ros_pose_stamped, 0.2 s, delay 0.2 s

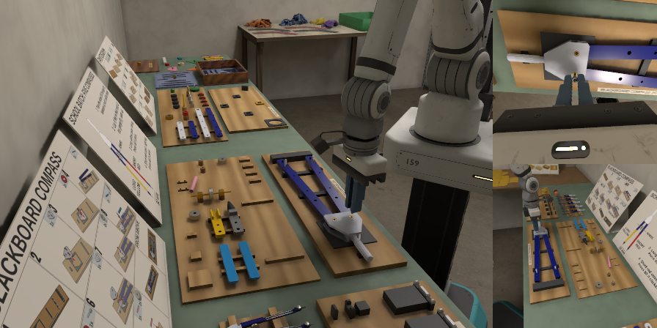R 426 -95 61, 0 0 -100, -57 -82 0, 9. Base. Camera 1147 132 511, -74 -50 -44, -55 83 -1
pose: {position: {x: 0.4256, y: -0.0947, z: 0.0611}, orientation: {x: 0.955, y: -0.296, z: 0.000, w: 0.001}}
gripper: {position: 0.0091}
base: {forward: 0.0000, left: 0.0000, turn_left: 0.000}

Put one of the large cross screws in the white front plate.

pose: {position: {x: 0.4258, y: -0.0952, z: 0.0527}, orientation: {x: 0.955, y: -0.297, z: 0.001, w: 0.001}}
gripper: {position: 0.0000}
